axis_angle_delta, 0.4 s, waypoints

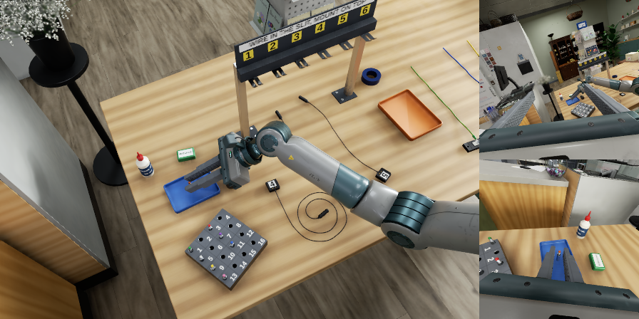R 864 -168 845, 65 52 -55, 62 -79 0, 21. L 499 245 1203, 70 -71 -7, -71 -68 -19, 128. Camera 452 159 1732, 32 -43 -85, -86 -51 -7

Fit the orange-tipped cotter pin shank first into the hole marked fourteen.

right gripper: 2.0
left rotation: 0.50 -0.87 0.00 0.1
